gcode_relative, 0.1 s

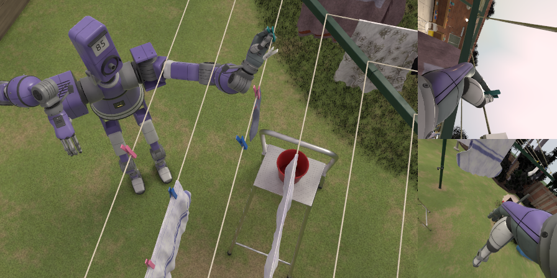R 362 -193 1478, 0 0 -100, 100 0 0, 96, tips 15 -12 123, 21 106 124, 4 106 125, -13 107 122. L 412 575 1754, 30 38 88, 79 -61 0, 0, tips 15 -37 124, 17 -55 125, 7 -43 68, -10 -40 60. Camera 1288 44 3038, -42 13 -90, 38 92 -4

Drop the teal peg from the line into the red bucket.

T2 G91 G1 X-0.1 Y-0.7 Z2.6 A0.0 B0.0 C0.0 S0.5
